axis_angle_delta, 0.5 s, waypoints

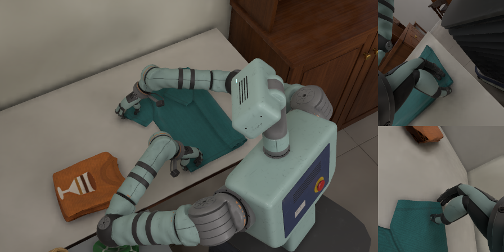R 674 -5 14, 13 -5 -99, 49 87 2, 33, tips 12 17 104, 18 62 105, 3 63 105. L 359 16 13, 0 0 -100, 32 95 0, 29, tips 13 -19 104, 18 -60 105, 4 -61 105. Base. Camera -154 646 1331, 38 -46 -80, -76 -65 1

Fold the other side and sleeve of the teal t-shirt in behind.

right position: -0.2 -0.4 -0.2; rotation: 0.58 -0.81 -0.06 0.7; gripper: 0.0; thumb: 0.4 3.3 -1.0; index: -0.1 -2.4 -0.6; middle: 0.1 -1.6 -0.4
left position: -0.1 -0.4 -0.2; rotation: 0.97 -0.23 0.04 0.6; gripper: 0.0; thumb: 0.4 -4.0 -1.8; index: -0.1 2.8 -1.0; middle: 0.0 1.6 -0.5
base: 0.0 0.0 0.1
